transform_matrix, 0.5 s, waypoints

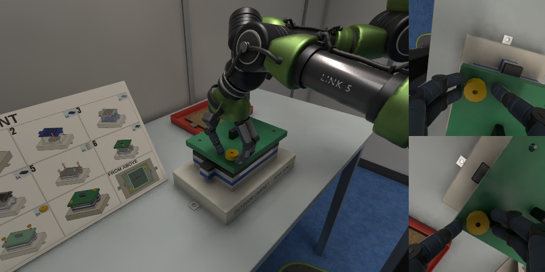R 421 -112 156, -2 5 -100, -35 93 5, 37, tips 0 -27 144, 12 26 146, -12 27 147. L 375 85 156, -5 1 -100, 98 -19 -5, 37, tips 0 27 145, 12 -27 147, -12 -27 147. Base. Camera 223 490 467, 40 -75 -53, -89 -45 -4
right matrix: -0.936 -0.352 -0.019 0.421 -0.353 0.934 0.047 -0.112 0.001 0.050 -0.999 0.156; gripper: 0.037; thumb: 0.000 -0.027 0.144; index: 0.012 0.026 0.146; middle: -0.012 0.027 0.147
left matrix: 0.187 0.981 -0.053 0.375 0.982 -0.187 0.007 0.085 -0.003 -0.053 -0.999 0.156; gripper: 0.037; thumb: 0.000 0.027 0.145; index: 0.012 -0.027 0.147; middle: -0.012 -0.027 0.147
base: 0.000 0.000 0.000

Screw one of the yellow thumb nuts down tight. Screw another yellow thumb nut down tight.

right matrix: -0.453 -0.890 -0.046 0.420 -0.891 0.453 0.024 -0.112 -0.001 0.052 -0.999 0.156; gripper: 0.039; thumb: 0.000 -0.030 0.145; index: 0.012 0.028 0.146; middle: -0.012 0.028 0.147
left matrix: -0.527 0.849 -0.041 0.375 0.850 0.527 -0.032 0.086 -0.005 -0.052 -0.999 0.157; gripper: 0.040; thumb: 0.000 0.029 0.145; index: 0.012 -0.028 0.147; middle: -0.012 -0.028 0.146
base: 0.000 0.000 -0.001
